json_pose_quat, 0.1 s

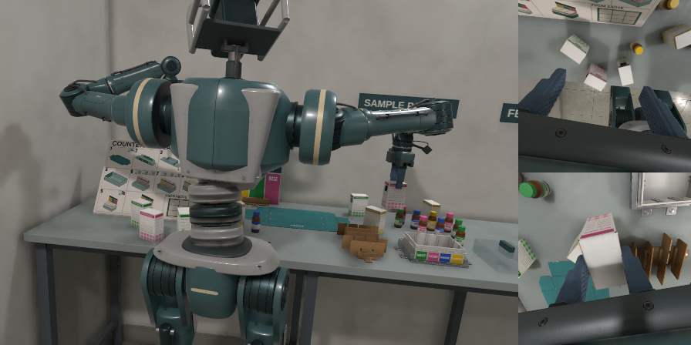R 485 -497 206, 0 2 -100, -97 -26 0, 38. L 317 289 343, -1 -1 -100, -1 -100 1, 90. Base. Camera -827 -229 482, 96 17 -21, 19 -98 7
{"right": {"position": [0.485, -0.497, 0.206], "rotation": [0.005, -0.793, 0.609, 0.006], "gripper": 0.038}, "left": {"position": [0.317, 0.289, 0.343], "rotation": [0.006, 1.000, -0.003, -0.003], "gripper": 0.090}, "base": [0.000, 0.000, 0.000]}

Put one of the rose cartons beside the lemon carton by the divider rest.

{"right": {"position": [0.498, -0.542, 0.176], "rotation": [0.003, -0.794, 0.609, 0.002], "gripper": 0.036}, "left": {"position": [0.317, 0.289, 0.344]}}
